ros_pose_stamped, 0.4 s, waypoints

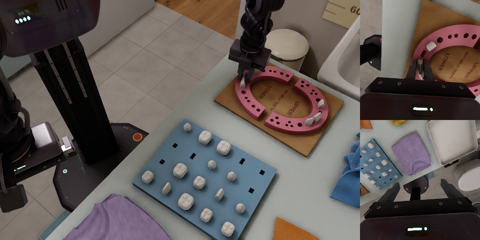R 488 -133 331, 1 1 -100, 1 -100 -1, 110. L 265 472 47, 0 0 -100, 83 56 0, 18. Base. Camera 788 -42 831, -50 27 -82, 49 87 -1
right_pose: {position: {x: 0.4876, y: -0.1332, z: 0.3315}, orientation: {x: -1.000, y: -0.003, z: -0.003, w: 0.003}}
right_gripper: {position: 0.1100}
left_pose: {position: {x: 0.2653, y: 0.4717, z: 0.0466}, orientation: {x: -0.471, y: -0.882, z: -0.001, w: 0.001}}
left_gripper: {position: 0.0182}
base: {forward: 0.0000, left: 0.0000, turn_left: 0.000}

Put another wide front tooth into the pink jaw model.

right_pose: {position: {x: 0.4875, y: -0.1335, z: 0.3317}, orientation: {x: -1.000, y: -0.003, z: -0.003, w: 0.003}}
left_pose: {position: {x: 0.2651, y: 0.4712, z: 0.0524}, orientation: {x: -0.471, y: -0.882, z: -0.001, w: 0.001}}
left_gripper: {position: 0.0290}
base: {forward: 0.0000, left: -0.0001, turn_left: 0.000}
